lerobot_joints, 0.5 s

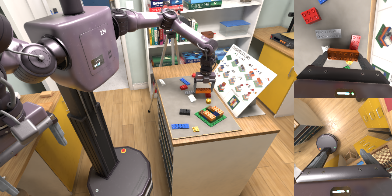R joints 29 137 -17 129 -77 43 115, 284 -417 1248, 0 0 -100, 0 -100 0, 110. L joints 78 61 -106 71 -63 3 32, 488 456 896, 0 0 -100, 94 35 0, 95. Torso joints 848. Base. Camera 595 -483 1557, -39 68 -62, 90 44 -8
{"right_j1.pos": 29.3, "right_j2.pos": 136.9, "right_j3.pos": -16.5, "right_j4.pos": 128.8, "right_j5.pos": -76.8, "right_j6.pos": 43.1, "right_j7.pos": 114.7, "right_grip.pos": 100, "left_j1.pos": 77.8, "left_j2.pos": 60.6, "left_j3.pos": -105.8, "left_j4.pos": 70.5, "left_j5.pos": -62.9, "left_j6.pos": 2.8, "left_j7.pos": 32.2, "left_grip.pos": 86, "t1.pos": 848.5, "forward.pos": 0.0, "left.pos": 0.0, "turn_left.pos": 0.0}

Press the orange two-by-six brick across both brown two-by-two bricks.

{"right_j1.pos": 29.4, "right_j2.pos": 136.9, "right_j3.pos": -16.6, "right_j4.pos": 128.9, "right_j5.pos": -76.8, "right_j6.pos": 43.1, "right_j7.pos": 114.7, "right_grip.pos": 100, "left_j1.pos": 75.6, "left_j2.pos": 52.4, "left_j3.pos": -98.7, "left_j4.pos": 72.2, "left_j5.pos": -68.1, "left_j6.pos": -2.4, "left_j7.pos": 62.5, "left_grip.pos": 73, "t1.pos": 848.6, "forward.pos": -0.1, "left.pos": -0.1, "turn_left.pos": 0.0}
